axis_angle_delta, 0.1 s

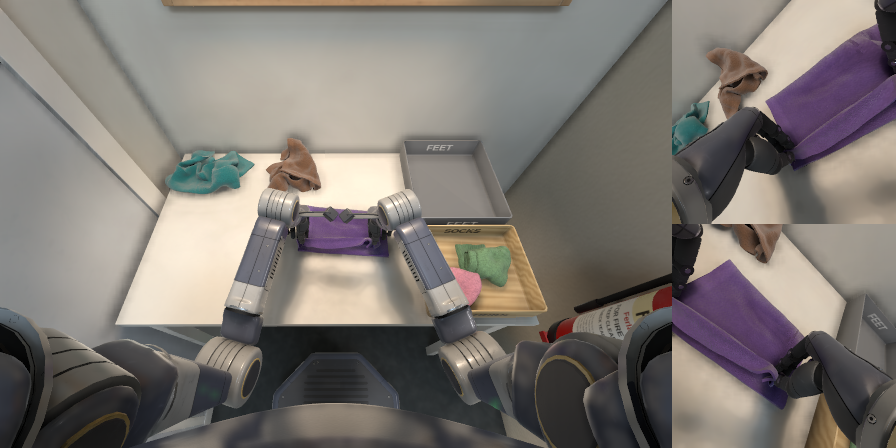R 470 -106 841, -23 -1 -97, 97 4 -23, 3, tips 15 37 125, 21 53 126, 5 55 125, -13 47 121, -27 49 110. L 477 93 839, -23 1 -97, -97 6 23, 0, tips 15 -36 125, 22 -51 126, 4 -51 125, -13 -47 122, -27 -49 110. Base. Head 0 58. Camera 101 0 1508, 53 0 -85, 0 -100 0

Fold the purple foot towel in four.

right position: 0.2 -0.1 -0.5; rotation: -0.09 -1.00 -0.03 1.1; gripper: 0.0; thumb: 0.2 2.0 -0.7; index: -0.1 -1.3 -0.5; middle: 0.0 -0.4 -0.2; ring: 0.0 0.0 0.0; little: 0.0 0.1 0.0
left position: 0.3 0.0 -0.3; rotation: -0.17 -0.98 0.05 1.4; thumb: 0.2 -2.0 -0.8; index: -0.2 1.3 -0.6; middle: 0.1 0.5 -0.3; ring: 0.0 0.0 0.0; little: 0.0 0.0 0.0
base: 0.0 0.0 0.0
